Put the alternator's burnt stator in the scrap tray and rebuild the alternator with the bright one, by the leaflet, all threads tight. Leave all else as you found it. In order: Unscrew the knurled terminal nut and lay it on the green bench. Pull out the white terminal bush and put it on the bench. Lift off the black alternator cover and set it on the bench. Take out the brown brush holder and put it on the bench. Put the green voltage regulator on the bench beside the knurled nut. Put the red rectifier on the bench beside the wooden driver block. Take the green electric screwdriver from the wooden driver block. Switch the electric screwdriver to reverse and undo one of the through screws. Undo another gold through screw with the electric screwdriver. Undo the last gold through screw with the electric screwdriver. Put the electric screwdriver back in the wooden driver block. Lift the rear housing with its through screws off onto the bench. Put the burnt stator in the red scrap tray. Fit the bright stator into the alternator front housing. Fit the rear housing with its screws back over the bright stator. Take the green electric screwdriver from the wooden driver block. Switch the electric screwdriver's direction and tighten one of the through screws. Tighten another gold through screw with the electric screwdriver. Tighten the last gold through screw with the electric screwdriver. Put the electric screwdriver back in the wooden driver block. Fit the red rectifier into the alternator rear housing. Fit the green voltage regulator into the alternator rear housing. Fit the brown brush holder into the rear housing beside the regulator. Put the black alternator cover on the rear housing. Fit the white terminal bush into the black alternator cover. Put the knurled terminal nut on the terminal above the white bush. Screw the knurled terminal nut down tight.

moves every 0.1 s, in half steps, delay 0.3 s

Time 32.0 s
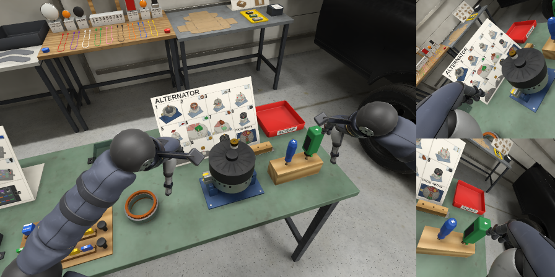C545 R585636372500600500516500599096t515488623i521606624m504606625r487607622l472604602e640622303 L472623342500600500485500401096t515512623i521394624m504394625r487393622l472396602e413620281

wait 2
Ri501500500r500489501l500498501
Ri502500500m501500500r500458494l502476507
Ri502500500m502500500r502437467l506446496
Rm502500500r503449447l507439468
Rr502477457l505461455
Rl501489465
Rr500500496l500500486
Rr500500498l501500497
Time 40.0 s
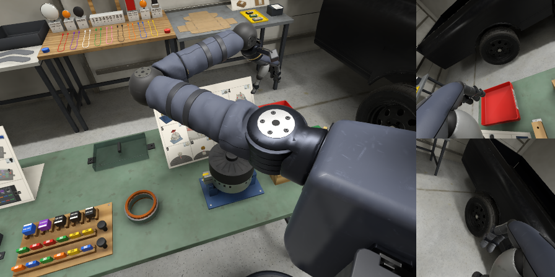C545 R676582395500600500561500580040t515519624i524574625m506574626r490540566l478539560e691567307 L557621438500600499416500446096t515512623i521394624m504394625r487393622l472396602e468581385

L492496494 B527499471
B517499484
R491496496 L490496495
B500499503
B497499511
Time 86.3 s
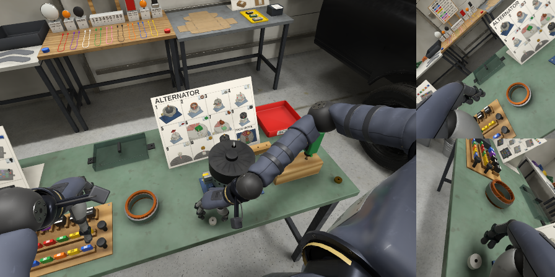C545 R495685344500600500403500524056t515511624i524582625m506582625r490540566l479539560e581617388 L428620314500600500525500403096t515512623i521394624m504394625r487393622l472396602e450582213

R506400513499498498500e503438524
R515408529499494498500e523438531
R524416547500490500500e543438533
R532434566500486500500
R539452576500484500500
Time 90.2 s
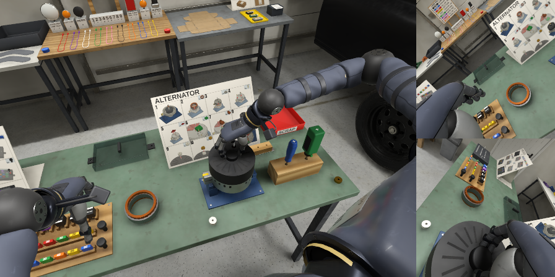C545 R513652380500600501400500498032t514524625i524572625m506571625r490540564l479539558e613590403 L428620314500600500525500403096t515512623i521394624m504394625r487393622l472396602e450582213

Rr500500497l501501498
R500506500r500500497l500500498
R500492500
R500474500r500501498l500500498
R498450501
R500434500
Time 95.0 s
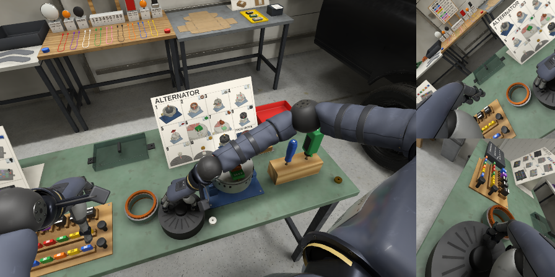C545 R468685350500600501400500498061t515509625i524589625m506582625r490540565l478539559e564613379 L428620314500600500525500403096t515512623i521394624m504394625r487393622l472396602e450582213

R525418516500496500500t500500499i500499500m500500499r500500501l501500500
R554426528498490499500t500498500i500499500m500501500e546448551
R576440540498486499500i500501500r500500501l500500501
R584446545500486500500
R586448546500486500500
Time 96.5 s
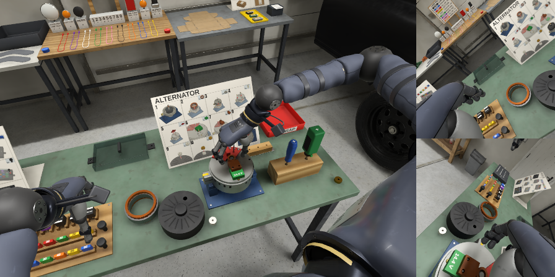C545 R514649374500600499404500472056t515511625i524582625m506582626r490540566l479539560e613590403 L429620314500600500525500403096t515512623i521394624m504394625r487393622l472396602e450582213

R500516500
hold
R502500499
hold
Rt500506500i500495500m500495500
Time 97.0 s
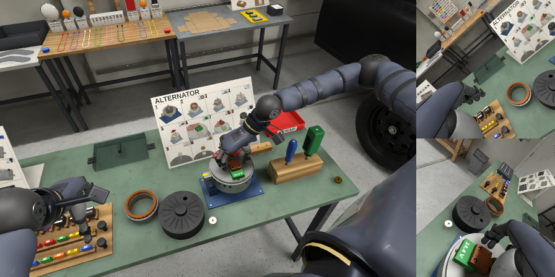C545 R514658374501600499404500472056t515511625i524582625m506582626r490540566l479539560e613594402 L428620314500600500525500403096t515512623i521394624m504394625r487393622l472396602e450582213

hold
Ri500495500m500495500
Rt500504500i500495500m500494500
Rt500504500i500495500m500494500
Rt500504500i500495500m500494500
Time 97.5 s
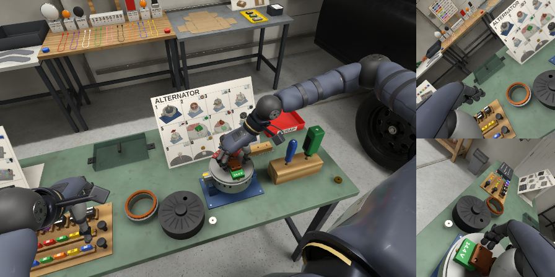C545 R514658374501600499404500472047t515516625i524578625m506578626r490540566l479539560e613594402 L428621314500600500525500403096t515512623i521394624m504394625r487393622l472396602e450582213

Rt500504500i500495500m500494500
Rt500505500i500495500m500494500
Rt500505500i500494500m500499500
Rt500505500i500500499m500500499
Rt500504499i500498499m500496498
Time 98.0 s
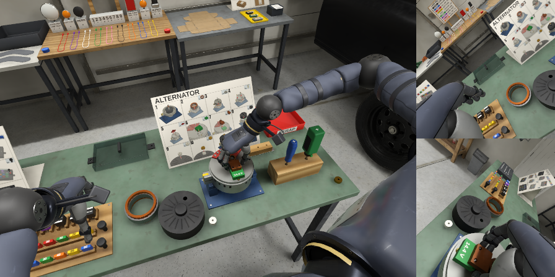C545 R514658374501600499404500472034t515521625i524571626m506570626r490540566l479539560e613594402 L428620314500600500525500403096t515512623i521394624m504394625r487393622l472396602e450582213

Rt500511497i499493498m500491497r500500498l500500498
Rt501518495i499488498m499487496r500500497l501500497
Rt501520494i498488497m499487496
Rr500500497l501501497
Rt502521494r500500497
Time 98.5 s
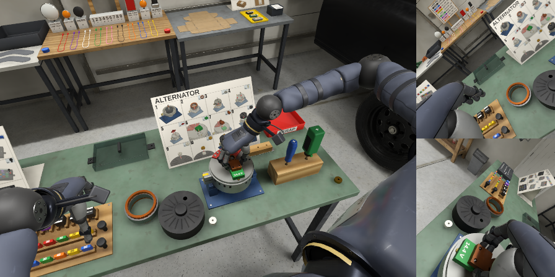C545 R514658374501600499404500472030t515525624i524570625m507569625r490540565l479539559e612594402 L428620314500600500525500403096t515512623i521394624m504394625r487393622l472396602e450582213

Rl500500498
Rr500500497l500500498
hold
R502494501r500500497l500501498
R502478501
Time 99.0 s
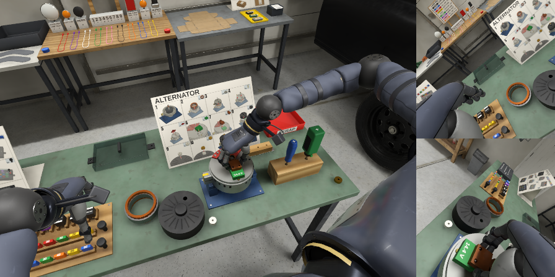C545 R514658374501600499404500472028t515525624i523569625m506568625r491540561l479540554e613594402 L428620314500600500525500403096t515512623i521394624m504394625r487393622l472396602e450582213

R502456499
R502438499t502520494r499501499l500501499e501464504
R501428510e506456505
R501428531
R502440556r500501499l500501499
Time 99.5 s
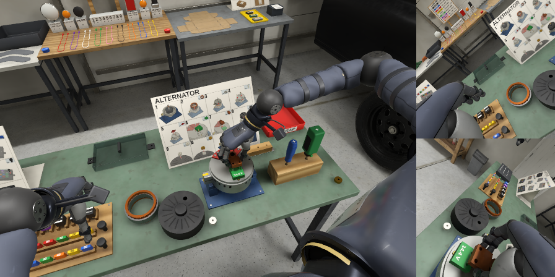C545 R514649374501600499404500472028t515525624i523569625m506568626r490540558l479541552e613589403 L428621314500600500525500403096t515512623i521394624m504394625r487393622l472396602e450582213

R502466585
R500490602500502500500
R501508606r500502499
R502528595
R501558575e493526498
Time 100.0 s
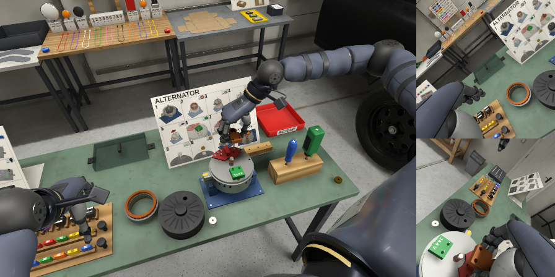C545 R515637391501600499404500473028t515525624i523569625m506568626r490541557l478542551e616585403 L428620314500600500525500403096t515512623i521394624m504394625r487393622l472396602e450582213

R500582550
R499598525
R500606508
R501606502e488550489
R500604500e486548487
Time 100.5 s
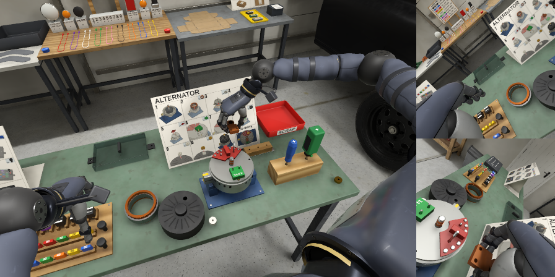C545 R515651409501600499404500473028t515525624i523569625m506568626r490543556l478542551e614591403 L428620314500600500525500403096t515512623i521394624m504394625r487393622l472396602e450582213

R500602500e483548486
R500596500e483548484
R500576500
R502556499
R500538500t500521494i500490498
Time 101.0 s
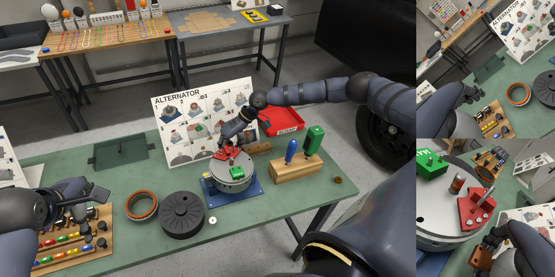C545 R515683410501600499404500473028t515525624i523569625m506568626r490543556l478542551e609608399 L428620314500600500525500403096t515512623i521394624m504394625r487393622l472396602e450582213

R501524502
R500510500
hold
hold
hold
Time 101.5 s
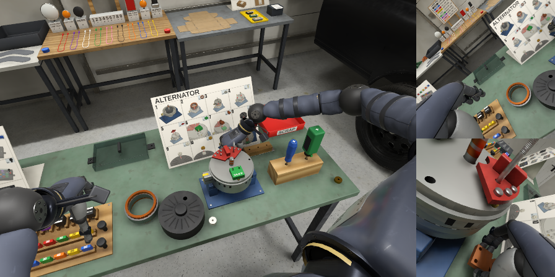C545 R515693410501600499404500473028t514525624i524568625m506568626r490543556l478542551e606614396 L428620314500600500525500403096t515512623i521394624m504394625r487393622l472396602e450582213

R502500499t501513497i499494499m500493498
Rt500502500i500499500m500499500
Rt500499500i500501500m500501500
Rt500498500i500502500m500502500
Rt500497500i500504500m500503500
Rt500495500i500506500m500507500r500499501l500499501
Rt500490500i500510500m500511499r500499502l500500503
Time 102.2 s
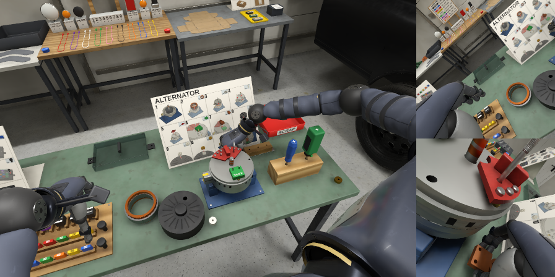C545 R515693410501600499404500473033t514522624i524570626m506570626r490543556l478542551e607614396 L428620314500600500525500403096t515512623i521394624m504394625r487393622l472396602e450582213

Rr500498506l500499504
Rt501495500r500499504l501498506
Rr500497504
Rr500498503l500499502
Rr500499503l500500502
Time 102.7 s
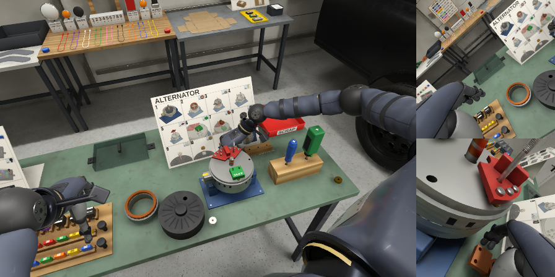C545 R515693410501600499404500473053t514512624i524580626m506581625r490541561l478541555e607614396 L428620314500600500525500403096t515512623i521394624m504394625r487393622l472396602e450582213

hold
hold
R500492500r500501501l501499501
R500474500r500501501
R500450500r500501501
R500424500r500500501e518452518
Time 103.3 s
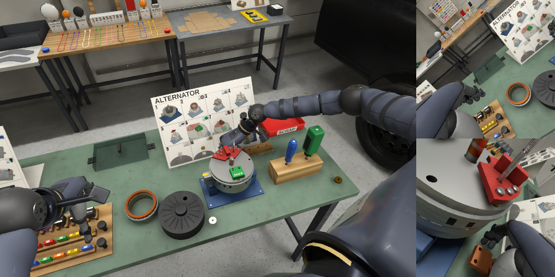C545 R515692410501600499404500473054t515512624i524581626m506582625r490540565l479540559e607614396 L428620314500600500525500403096t515512623i521394624m504394625r487393622l472396602e450582213

R500404500
R499392498
R502392491
R502394477
R501408454500500500500e519446509
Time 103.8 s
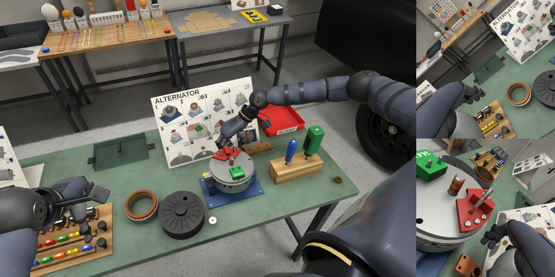C545 R515671409500600500404500473054t515512624i524581626m506582625r490540566l479539560e612602401 L428620314500600500525500403096t515512623i521394624m504394625r487393622l472396602e450582213

R502434427
R502460406500498500500
R502486393
R502502391
R501512389e482496501
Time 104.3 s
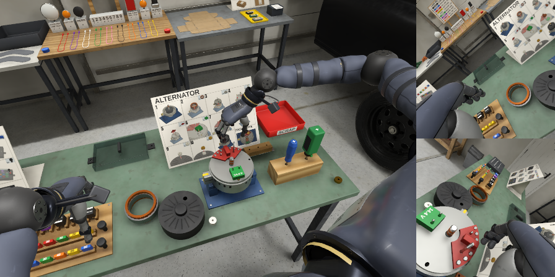C545 R515649394500600500404500473054t515512624i524581626m506582625r490540566l479539560e616590403 L428620314500600500525500403096t515512623i521394624m504394625r487393622l472396602e450581213

R500520406500498500500
R500536442
R501548475
R502544493
R502532501
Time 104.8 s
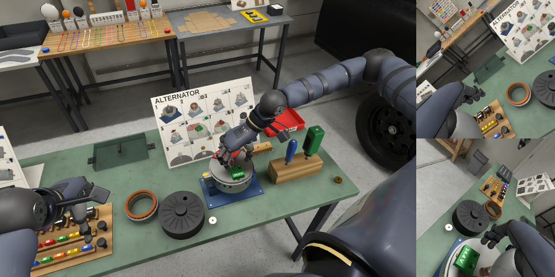C545 R515654369500600501404500471054t515512624i524581626m506582625r490540566l479539560e612591403 L428620314500600500525500403096t515512623i521394624m504394625r487393622l472396602e450582213

R501516502
hold
hold
hold
Rt500505500i500495500m500495500
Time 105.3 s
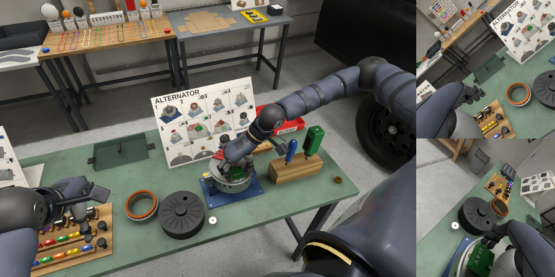C545 R516661368500600501404500471054t515512624i524581626m506582625r490540566l479539560e612595402 L428620314500600500525500403096t515512623i521394624m504394625r487393622l472396602e450582213

hold
Rt500505500i500495500m500495500
Rt500504500i500494500m500495500
Rt500504500i500494500m500495500
Rt500504500i500494500m500495500
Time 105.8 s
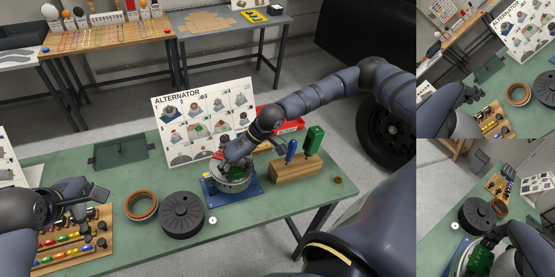C545 R516661368500600501404500471045t515517625i524576626m506577625r490540566l479539560e612595402 L428620314500600500525500403096t515512623i521394624m504394625r487393622l472396602e450582213

Rt500499500i500499500m500495500
Rt500499500m500495500
Rt500504499i499496499m500499499
Rt501513497i499492498m500496498r500501498l500501498
Rt501521496i499489498m500492497r500500497l500500497
Rt502522495i499488497m500490497
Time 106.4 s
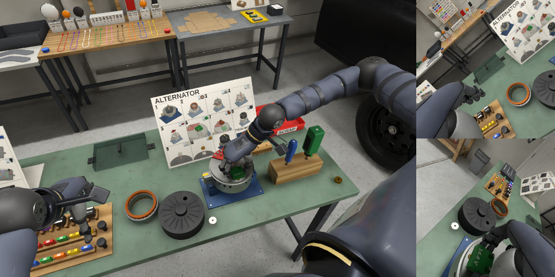C545 R515661368500600501404500471038t515518625i524572626m506571626r490540566l479539560e612595402 L428620314500600500525500403096t515512623i521394624m504394625r487393622l472396602e450582213

Rr500500497l501500497
Rt502521495i498488497m499490497r500500497
Rl501501498
Rr500500497l500500498
hold
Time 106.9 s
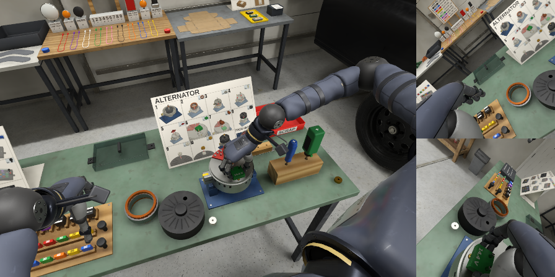C545 R516661368500600501404500471034t515520624i524570625m507570625r491540562l479539556e612595402 L428620314500600500525500403096t515512623i521394624m504394625r487393622l472396602e450582213

R500494500r499501497l500500498
R502478499
R504458499
R508442500r500501499l500501499
R526446503500496500500
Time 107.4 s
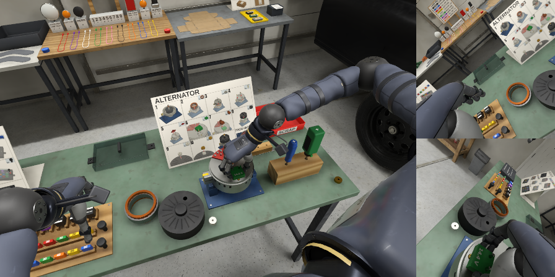C545 R516660368500600501404500471034t515520624i524570625m506570625r490540558l479540553e612594402 L428620314500600500525500403096t515512623i521394624m504394625r487393622l472396602e450582213

R564476506500488500500e562478499
R594508508500484500500r500501499l500501499e591490492
R604520507500482500500e597498484
R604522505498482501500
R602522506498482499500
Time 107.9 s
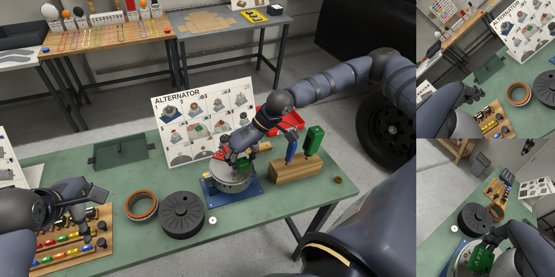C545 R525650369500600501406500466034t515521624i524570625m506570625r490541557l478541552e625589402 L428621314500600500525500403096t515512623i521394624m504394625r487393622l472396602e450582213

R602522506499482498500
R602522506500482500500
R602522508499482498500
R602522508499482498500
R602522508500480500500
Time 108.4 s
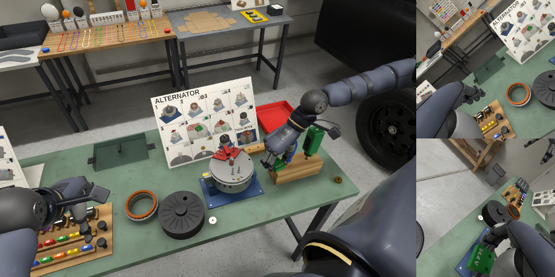C545 R553656371499600501413500451034t515521624i524570625m506570625r490542556l478542551e652589392 L428621314500600500525500403096t515512623i521394624m504394625r487393622l472396602e450582213

R602522508500480500500
R600524507499482498500
R596532508499482498500
R585548507499484498500
R564572506500488500500
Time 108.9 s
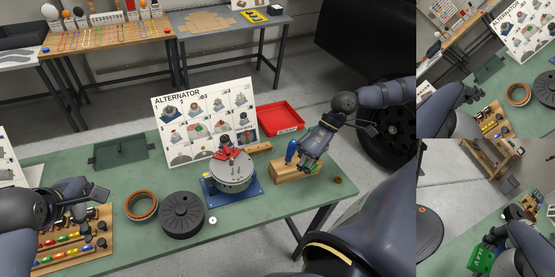C545 R581662372499600500423499437034t515521624i524570625m506570625r490542556l478542551e673586377 L428620314500600500525500403096t515512623i521394624m504394625r487393622l472396602e450582213

R541590505502492499500
R519598501
R504592501e465524537
R500574500e464524533
R499552502e476522519
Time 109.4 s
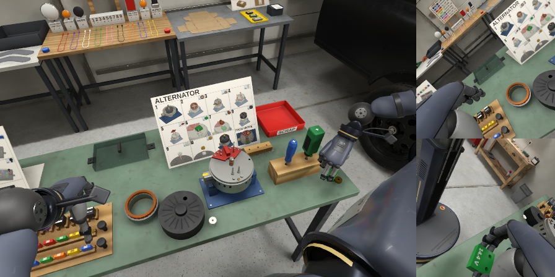C545 R599680374499600501430500428034t515521624i524570625m506570625r490542556l478542551e674588375 L429620314500600500525500403096t515512623i521394624m504394625r487393622l472396602e450582213

R501538498e486518510
R501524498500500500500
hold
hold
Rt502518496i499490498m500492498r500501500
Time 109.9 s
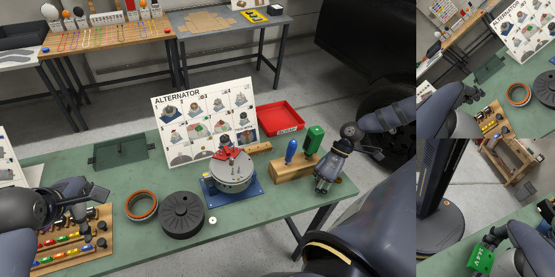C545 R599697374500600501430500428034t515521624i524570625m506570625r490542556l478542551e668593381 L428620314500600500525500403096t515512623i521394624m504394625r487393622l472396602e450582213

Rt501508499i500496499m500497499
Rt500499500i500501500m500501500r500499500
Rt500498500i500502500m500502500r500499500
Rt500497500i500503500m500503500
Rt500497500i500504500m500504500
Rt500493500i500509500m500508500r500500503l500499503
Rt500495500m500507500r500499504
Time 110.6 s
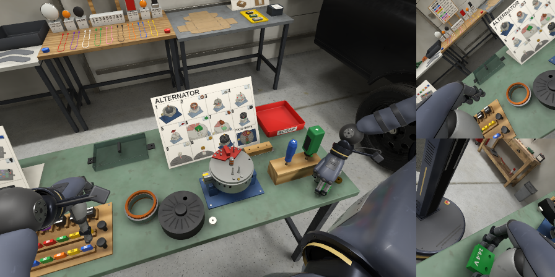C545 R599697374500600501430500428039t515518624i524572625m506573625r490542556l478542551e668594381 L428620314500600500525500403096t515512623i521394624m504394625r487393622l472396602e450582213

Ri500506500m500505500r500497505l501498506
Ri500502500r500499506
Rl500500503
Rr500501503l500500502
Rr500500502l500500502
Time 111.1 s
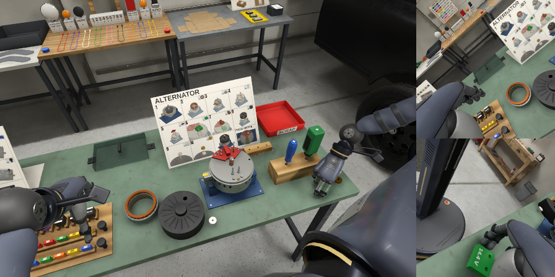C545 R599697374500600501430500428054t515512624i524581625m506581625r490539562l479539557e668594381 L428620314500600500525500403096t515512623i521394624m504394625r487393622l472396602e450582213

R500486500
R500466500
R500440500
R500418500
R500404500
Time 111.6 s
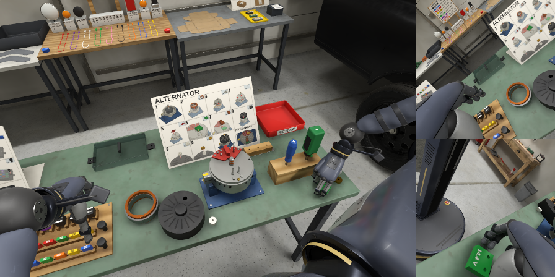C545 R599694374500600501430500428054t515512624i524581625m506581625r490540566l478539559e669592379 L428620314500600500525500403096t515512623i521394624m504394625r487393622l472396602e450582213

R500396500
R496394501
R492396502498502501500
R476400505498504501500
R457408508498506499500
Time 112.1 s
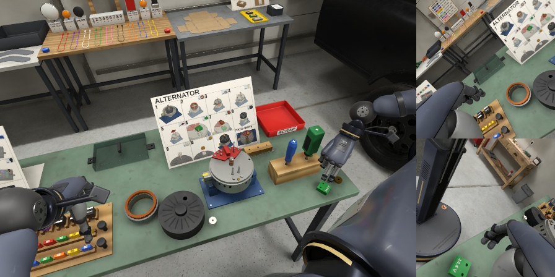C545 R599671374500600501430500428054t515512624i524581625m506581625r490540566l479539559e677585371 L428620314500600500525500403096t515512623i521394624m504394625r487393622l472396602e450582213

R434424515499510498500
R416442520500514500500
R404462521498516501500
R398478521498516501500e429504572
R396486522500516500500e421500571
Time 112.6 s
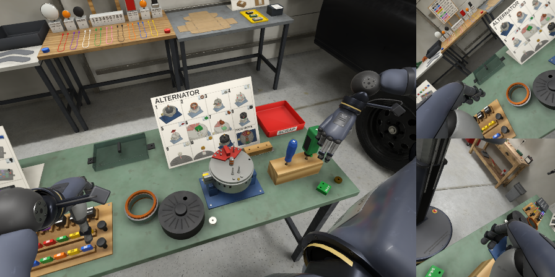C545 R585645377500600501425500434054t515512624i524581625m506581625r490540566l479539559e676583374 L428620314500600500525500403096t515512623i521394624m504394625r487393622l472396602e450582213

R396488522500516500500e416500564
R396488522501518502500e418498555
R396486522501518502500
R396488522501516502500
R396488522502516501500
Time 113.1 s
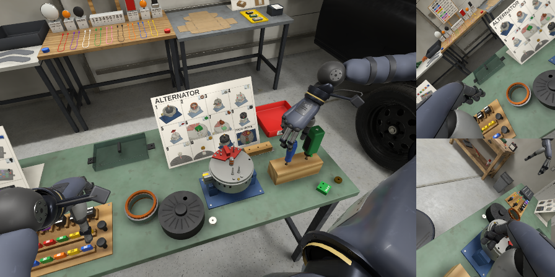C545 R557641383500600500416500447054t515512624i524581625m506581625r490540566l479539559e654584392 L428620314500600500525500403096t515512623i521394624m504394625r487393622l472396602e450582213

R396488522502516501500
R396488522501516502500
R398490521500518500500e409490518
R398490523500518500500e408486512
R412508521502514501500
